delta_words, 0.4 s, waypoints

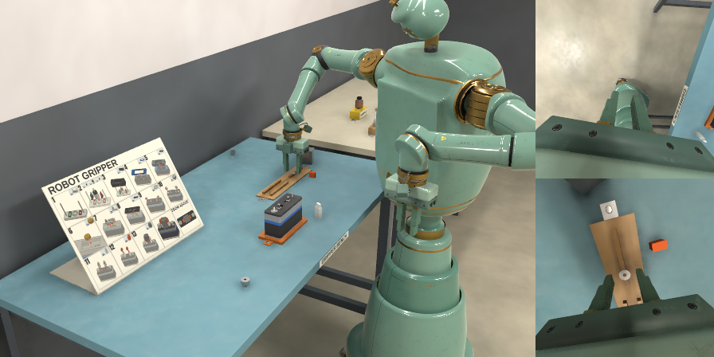R 76 812 1883, 0 100 1, 86 0 -51, 39. L 318 659 1166, -1 100 0, -76 0 65, 23. Base. Camera 845, -1 41 91, 100 2 0

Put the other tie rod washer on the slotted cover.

R left 1 down 6 tipaway 0 L right 0 B500500500
